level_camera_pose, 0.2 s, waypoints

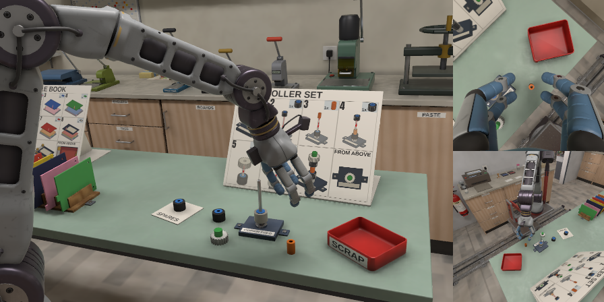R 109 407 818, 35 93 13, 36 0 -93, 43, tips 19 -29 146, 18 30 146, -18 29 147, -18 -29 147. Camera 552, -3 35 93, 100 8 0
R527602455535593513536500407043t500500500i500500500m500500500r500500500

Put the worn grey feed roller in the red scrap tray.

R523595463534593516543500409043
